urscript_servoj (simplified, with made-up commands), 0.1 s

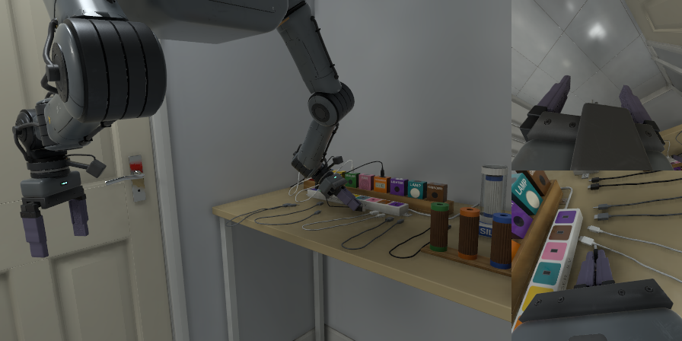R joints -18 24 14 61 40 -100 -69, 24 -601 29, -78 -10 -62, -13 99 -1, 8. L joints -48 5 -6 134 15 -85 23, 161 241 143, 0 0 -100, 50 -87 0, 94. Torso joints 669. Base. Camera -570 451 375, 69 -70 -18, -72 -70 -6
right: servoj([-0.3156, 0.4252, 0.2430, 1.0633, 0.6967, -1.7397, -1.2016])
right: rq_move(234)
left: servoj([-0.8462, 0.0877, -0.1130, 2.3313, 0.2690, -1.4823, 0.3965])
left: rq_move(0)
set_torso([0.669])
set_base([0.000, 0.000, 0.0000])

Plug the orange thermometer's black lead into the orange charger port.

right: servoj([-0.4342, 0.3774, 0.3568, 1.3077, 0.7467, -1.7388, -1.2637])
right: rq_move(254)
left: servoj([-0.8467, 0.0866, -0.1113, 2.3319, 0.2688, -1.4825, 0.3949])
set_base([0.000, 0.000, 0.0003])
